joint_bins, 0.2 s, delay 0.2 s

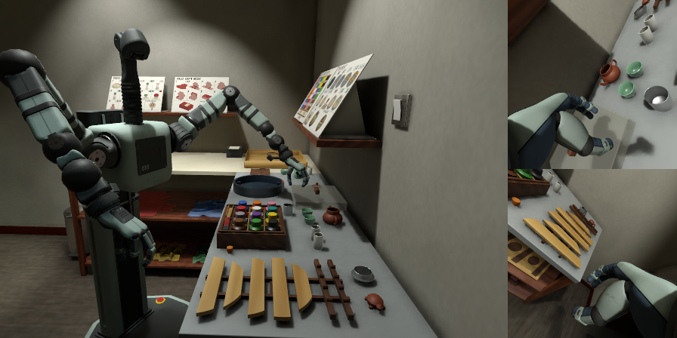R joints 169 34 -26 120 -4 -9 -52, 445 -387 940, -1 -2 -100, 98 22 -1, 45, tips 13 10 104, 20 68 105, 6 69 106, -8 34 55. L joints 147 39 -7 99 2 -3 -40, 551 404 906, 6 0 -100, -100 1 -6, 46, tips 12 -10 105, 20 -68 106, 5 -68 106, -8 -34 56. Torso joints 668. Base. Camera 919 -786 1282, -42 87 -25, 90 44 1

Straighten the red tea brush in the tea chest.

127 128 129 127 128 128 128 146 128 128 128 128 128 128 128 128 128 128 128 128 127 127 129 127 128 128 129 145 128 128 128 128 128 128 128 128 128 128 128 128 128 128 128 128
